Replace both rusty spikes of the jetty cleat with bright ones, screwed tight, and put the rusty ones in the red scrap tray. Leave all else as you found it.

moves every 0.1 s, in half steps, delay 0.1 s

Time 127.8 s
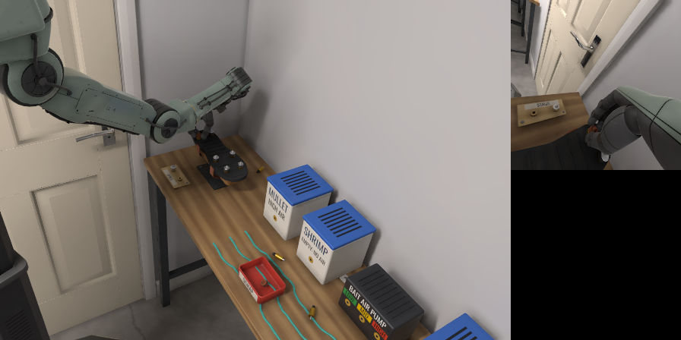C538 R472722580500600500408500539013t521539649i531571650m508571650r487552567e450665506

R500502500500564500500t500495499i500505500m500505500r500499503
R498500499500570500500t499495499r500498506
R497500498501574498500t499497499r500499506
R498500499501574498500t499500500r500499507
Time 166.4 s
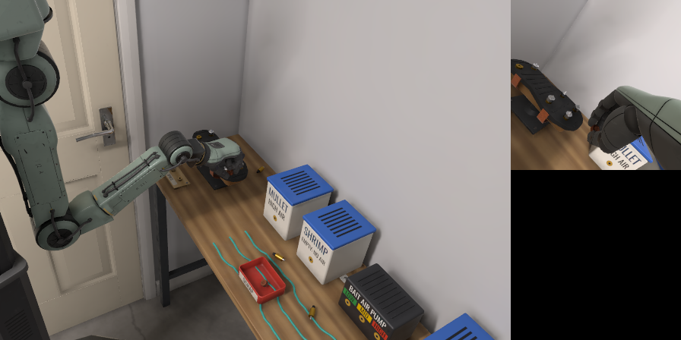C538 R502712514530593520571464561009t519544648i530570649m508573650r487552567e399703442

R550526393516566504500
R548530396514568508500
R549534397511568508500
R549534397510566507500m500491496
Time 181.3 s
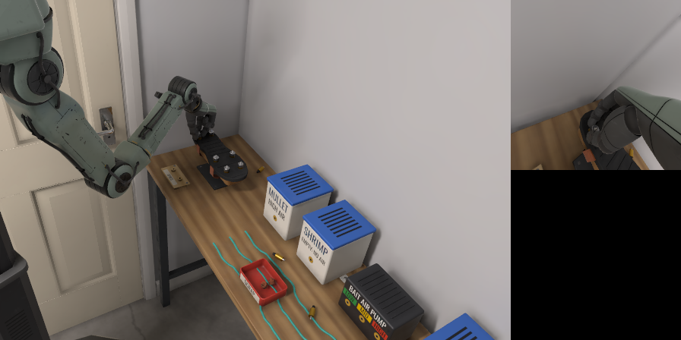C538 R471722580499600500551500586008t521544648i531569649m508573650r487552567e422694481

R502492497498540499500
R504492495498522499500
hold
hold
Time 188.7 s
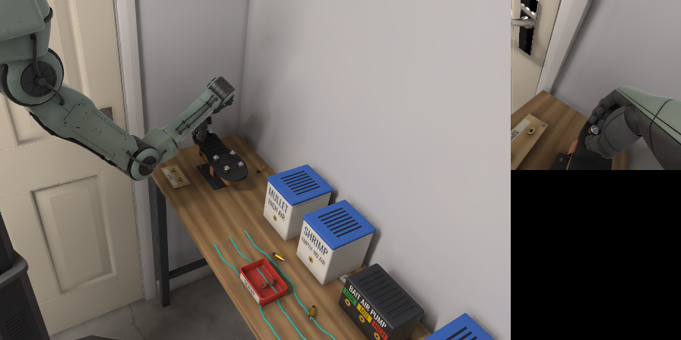C538 R472722580501600501447500585022t520536648i531577650m508577650r487548579e438684490

R500500500499428502500t499499500
R499500502499430502500
R499498502499438502500
R499500502500454500500
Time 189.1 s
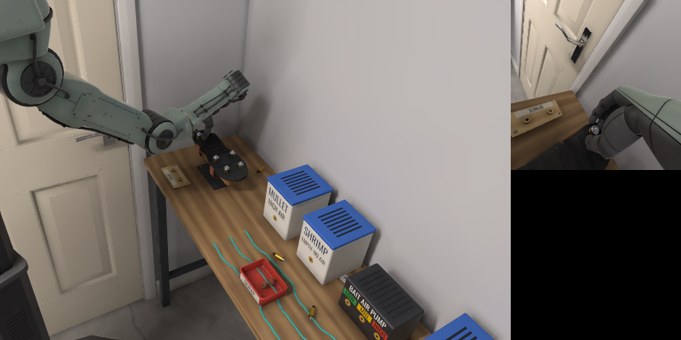C538 R472722580500600501411500545022t520535648i531577650m508577650r487548580e448671502

R500500500500470500500
R501498498498484499500
R500498500498492499500
hold
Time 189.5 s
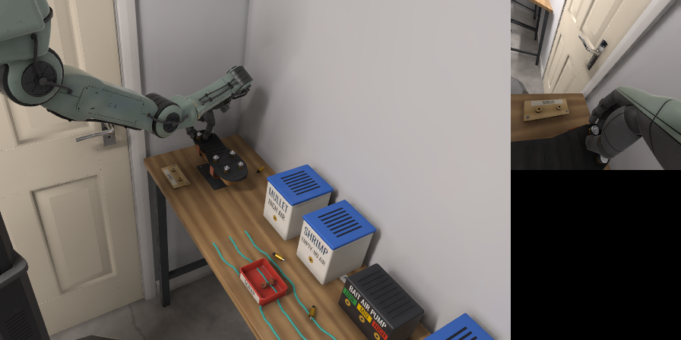C538 R472722580500600500403500526023t519535648i531577650m508577650r487548580e451662509

hold
Ri500499500m500499500
Rt500504500i500495500m500495500
R500500500500502500500
Ri500494500m500495500
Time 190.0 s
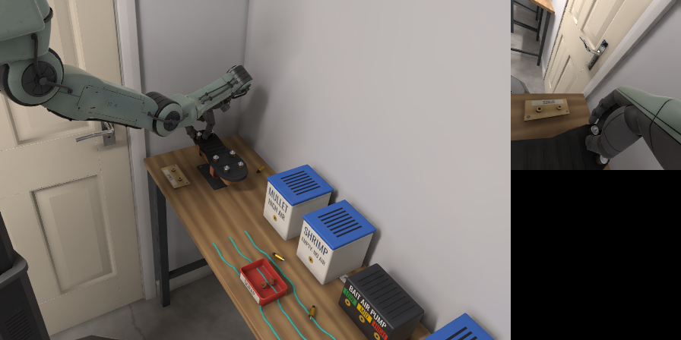C538 R472722580500600500403500525021t519536648i531576650m508576650r487548580e451661509

Rt500504500i500494500m500495500
Ri500494500m500495500
R500500500500502500500t500499500i500498499m500499499
R500500500500508500500t500504498i499497498m500497498r500500499
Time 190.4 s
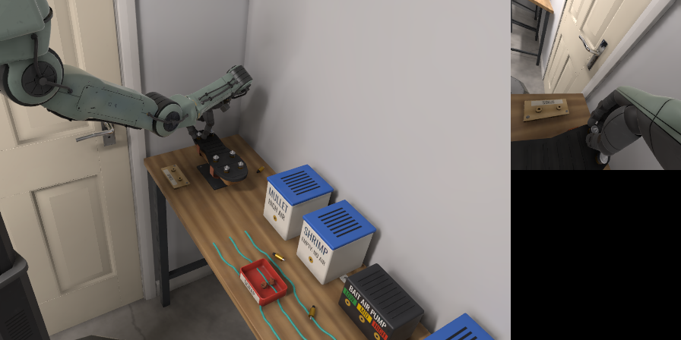C538 R472722580500600500403500526012t520539649i531570651m508571651r487548580e451661509

R500500500500520500500t501510497i499496498m500496497r500500496
R501498498500534500500t502514496i499494498m500494497
R501498498500550500500r500500496
R500500500500560500500m499493497r500500497
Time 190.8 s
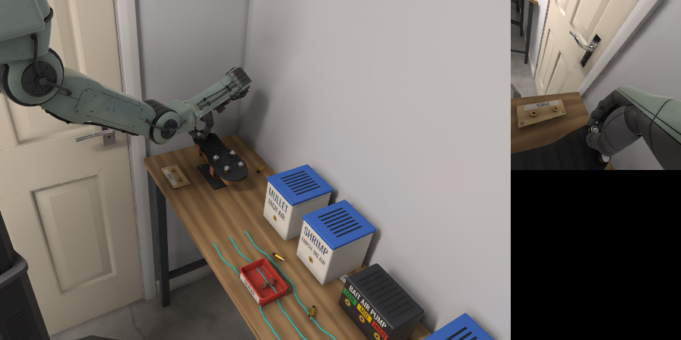C538 R472722580500600499409500540010t519540648i531569650m508570649r487549576e450667505

R498498499501568498500i498494498r500500497
R498498499501574498500r500500497
R498500499502576501500m500494498r500501497
R498500499502574501500
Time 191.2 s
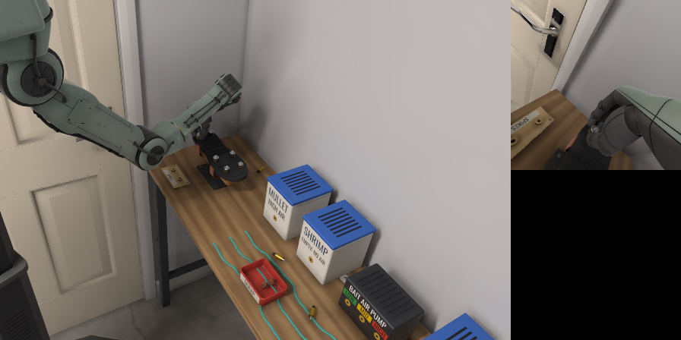C538 R472722580500600499435501576009t519541648i531569650m507569649r487549573e441681493

R498500499500574500500i499493498m500495498r500501497
R498500499498574499500
R498500499500570497500
R498500499501568498500r500501498
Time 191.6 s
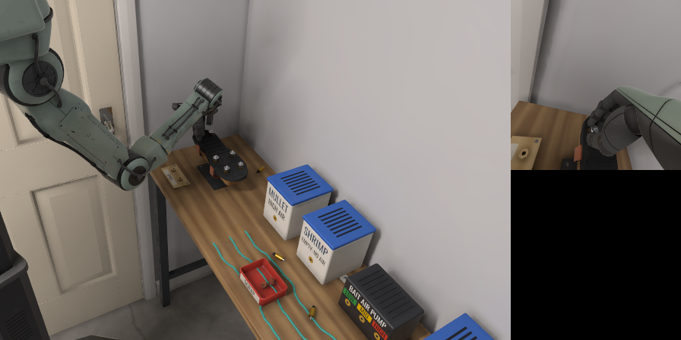C538 R472722580499600500495500600009t519541648i531569650m508570650r487550569e431690484

R498500499500570500500
R497500500498570499500
R497500500498564499500
R497500500498552499500
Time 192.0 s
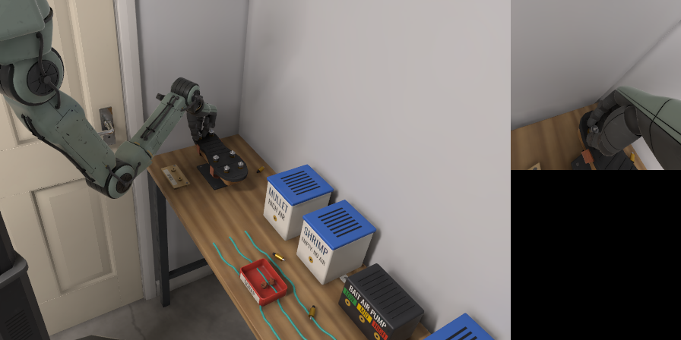C538 R472722580499600501547500588009t519541648i531569650m508570650r487551567e422694480

R498500499498538499500
R498500499498518499500
hold
hold
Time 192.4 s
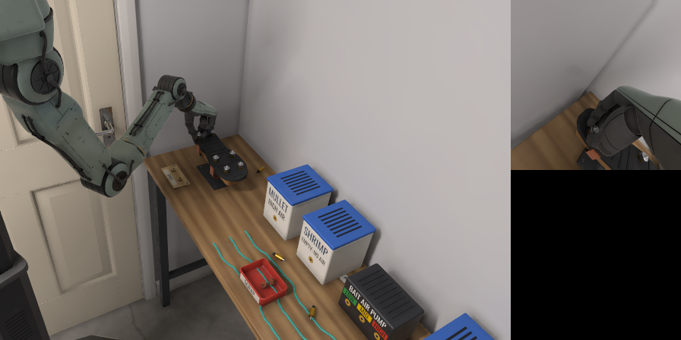C538 R472722580500600501570499571009t519541648i531569650m508570650r487551567e419694481

R500498500t501508498i499495498m500496498r500501500
R500496500t500502500i500499500m500499500r500501500
R498494499499494502500t500499500i500501500m500501500r500499500
R498494499500488500500r500499500
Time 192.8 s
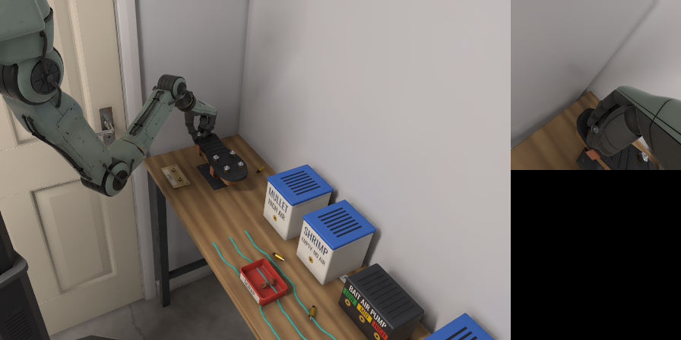C538 R472722580500600500570500572011t519540648i532570650m508570650r487552567e419694482

R500494500500476500500t500499499i500501499m500501499
R500496500500464500500t500499500i500501500
R500500500500450500500t500496500i500504500m500503500
R501504498500438500500m500504500
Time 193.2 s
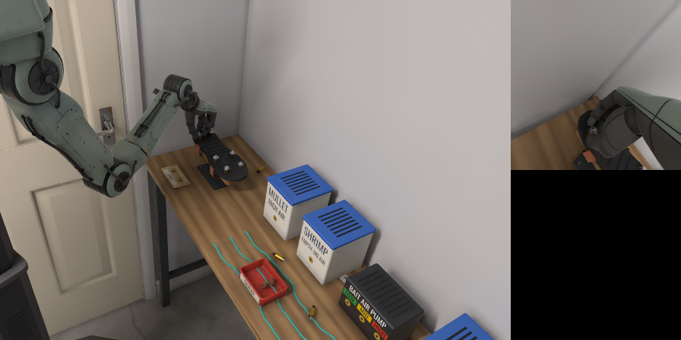C538 R471721580500600500552500586014t519539648i532571650m508572650r487550567e421694481

R501504498500434500500m500504500
R501504498499432502500t501500500i500503500m500503500r500499504
R501504498500430503500i499502500r500499506
R503502500500428503500t500500501r500499506
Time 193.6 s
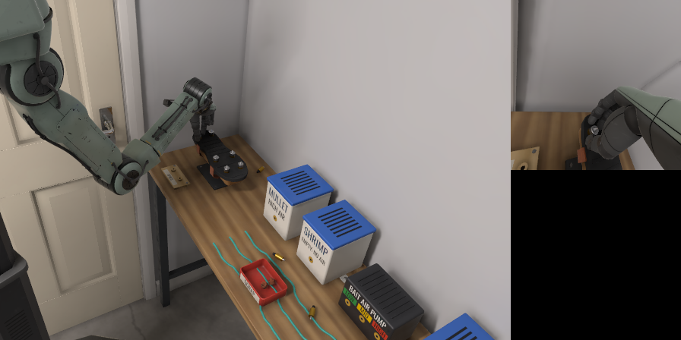C538 R472722580501600500502500600021t519536648i532576650m508577650r487550569e428692482

R502500501499426502500r500499507
R502500501500426500500r500499506
R502500501500426500500r500499505
R501500498499426502500
